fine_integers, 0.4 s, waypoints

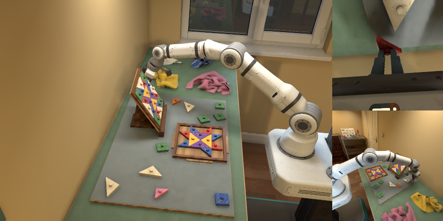R 814 -280 87, 44 -1 -90, 1 100 -1, 12. Base. Camera 522 1093 925, 10 -81 -58, -99 -13 2
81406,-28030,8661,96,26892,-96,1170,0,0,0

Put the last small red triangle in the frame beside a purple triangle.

69680,-28688,9219,91,26926,-91,770,6,0,0
